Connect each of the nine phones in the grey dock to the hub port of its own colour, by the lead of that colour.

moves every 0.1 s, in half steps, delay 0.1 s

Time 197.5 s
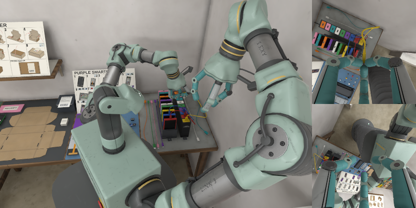C540 R538594363475597493406475476044t500470647i526515646m474515646e553565302 L534659452532593519584481449005t500512633i510494633m492495631e458617479

hold
Lm499499501
hold
L501498496t500498499i498502498m500500501
R500498496 Li497503498m501501500
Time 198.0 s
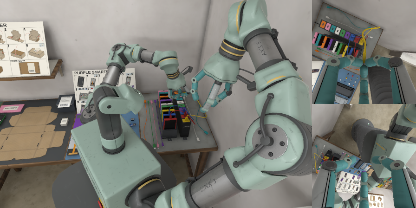C540 R537594363475597493406475476044t500470647i526515646m474515646e553565302 L534659452532593519584481449006t500512633i510494633m492495631e458617479

Lt500497498
hold
Lt500498498i498502498m499500500
Lt500498499m499499501
Li499502498
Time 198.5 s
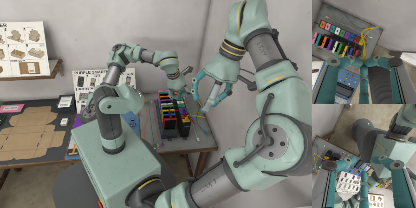C540 R538594363475597493406475476044t500470647i526515646m474515646e553565302 L534659452532593519584481449005t500512633i510494633m492496631e458617479

Lm499499501
Lt500499499i499502499
L501496496 B500500501
L503496494 B500500503
L507496491500502500500 B500500504
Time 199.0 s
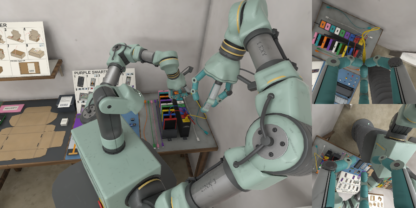C540 R538594363475597493406475476044t500470647i526515646m474515646e553565302 L534659452532593519584481449006t500512633i510494633m491495632e458617479

L509498491i500499500m499500501 B500501505
L513498488500504500500 B500501506
L514498486500504500500i501499500 B500501508
L516498486500506500500 B501501510
L520498481500506500500 B501501511
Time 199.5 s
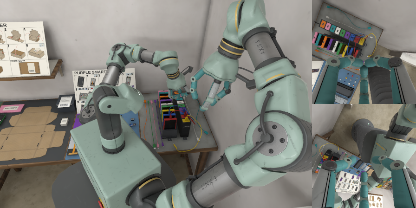C540 R537594364476597493407475474044t500470647i526515646m474515646e554565304 L534659452532593519584481450005t500511632i509494632m491495633e457617478

R500500496 L522498481500506500500 B501501512
L525498477500506500500 B500501512
L527496474500508500500 B500501514
L531496472500508498500 B500501515
L533496472500510498500 B501501517
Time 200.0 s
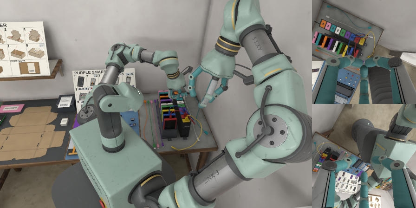C540 R536594368476597492408475470044t500470647i526515646m474515646e555565308 L534659453532593519585482450006t500511632i510494632m491495633e456617478

L535496471500510500500 B501502517
L537498471500510500500 B501502518
L538498469500510500500 B501502519
L540498467500510500500 B501502521
L542496463502512500500 B500502521
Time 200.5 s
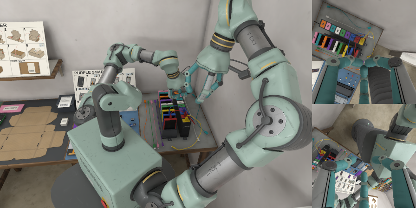C540 R534594373476597490410475465044t500470647i526515646m474515646e557565315 L534659453532593519584481450006t500511632i510494632m491495633e455616476

L544498462502512500500 B500502522
L545498460500512500500 B501502523
L547498460500512498500 B501502524
L550498462500512498500 B501502524
L550498462500514498500 B501502524
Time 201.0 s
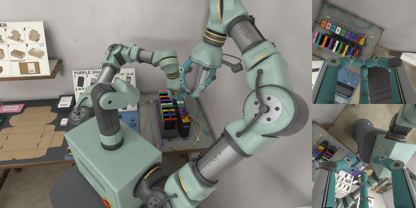C540 R531594379477597489413475457044t500470647i526515646m474515646e559565323 L533659452532593519585482450006t500511632i510494632m491495633e454615474

L551496459500514500500 B501502525
L551496457500514500500 B501502525
L551496455500514500500 B501503526
L553498455500516500500 B501503526
L553498457500516500500e560510482 B501503526
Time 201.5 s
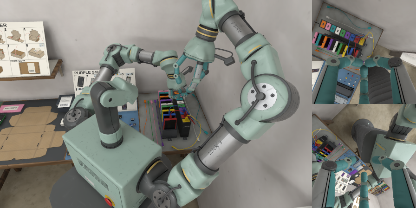C540 R527594386478597487417475450044t500470647i526515646m474515646e560565333 L534658452532593519585481450006t500511632i510494632m491495633e453614471

L553498457500516500500e560510482 B501502526
R498498498 L553498455500514500500 B501502527
L555498455500514498500 B500502527
L555498453500514498500 B501503526
L553498453500514498500 B501503526
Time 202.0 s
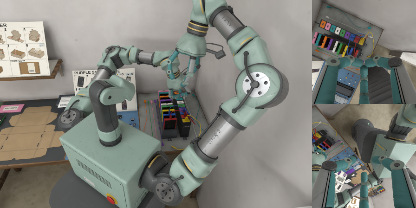C540 R523594393480597485422475442044t500470647i526515646m474515646e560565343 L534659452532593519584482449006t500511632i510494632m491495633e451615467

L551496455500514500500 B501502526
L551498459500514500500 B500502526
L551496457500514500500 B501502525
L551498455502514500500 B501502525
L549498458500514498500 B501502525
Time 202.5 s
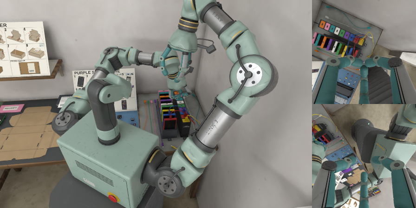C540 R517594399481597483428475435044t500470647i526515646m474515646e559565353 L534659452532593519584481449006t500511632i510494632m491495633e450615463

L549498460500514498500 B501502524
L547496460500514498500 B501502523
L546496462500514500500 B501502523
L544496462500512500500 B501503522
L542498463500512500500 B501502521
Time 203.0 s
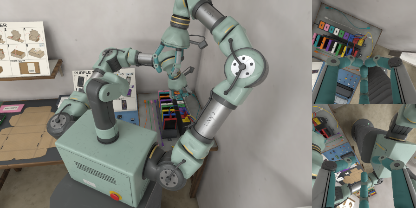C540 R512594405483597481434475429044t500470647i526515646m474515646e558565362 L535659452532593519584481449006t500511632i510494632m491495633e449615459

L540498465500510500500 B500502520
L538498465500510500500 B500502520
L538496467502510500500 B501502519
L534496467502510498500 B501501517
L533498472500510498500 B501501516
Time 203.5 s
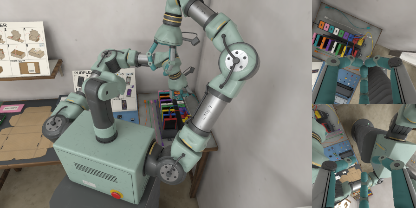C540 R507594409484597480439475425044t500470647i526515646m474515646e555565370 L535659451532593519584482449006t500511632i510494632m491495633e449614455

L531498474500510498500 B500501515
L527498474500508500500 B500501514
L523498477500508500500 B500501513
L521496477 B501502512
L520498479500506500500 B501501511
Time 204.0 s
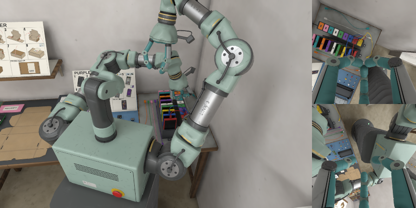C540 R504594411485597479443474422044t500470647i526515646m474515646e554565375 L536659451532593519583481448006t500511632i510494632m491495633e449614452

L518496484 B500501509
L516498486500504500500 B500501508
L514498484500504500500 B500501507
L508496487 B501500505
L505496491500504498500 B500500504
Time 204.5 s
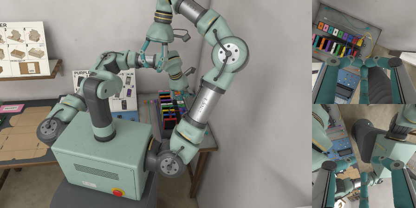C540 R501594413486597479446474420044t500470647i526515646m474515646e552565378 L537659451532593519583482448006t500511632i510494632m491495633e449614450

L503498494e506512501
L501498496
hold
hold
hold
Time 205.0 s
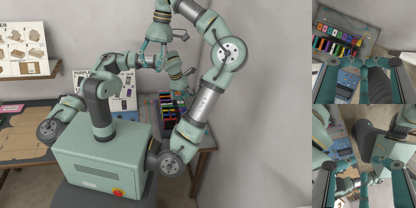C540 R500594414486597479446475420044t500470647i526515646m474515646e552565379 L537659450533593518583481447006t500511632i510494632m491495633e449615450

L493508495500508504500t500503500i502499500m497498500
L491524493501518508500t500507500i505497500m494496500
L484550486500538516500
L479574480501556524500
R500500500 L473594477500570530500
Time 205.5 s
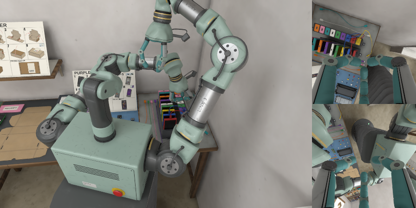C540 R500594413486597479446475420044t500470647i526515646m474515646e552565379 L536663449530594515577485438017t500517632i514492632m486492633e449616450

R508502503 L472606473500578534500
R536510512 L470612473501582536500
R567518524 L470614471501582536500
R603528537 L470614471501582536500
R629536548t500504500i497498500m503498500 L472614473501578536500
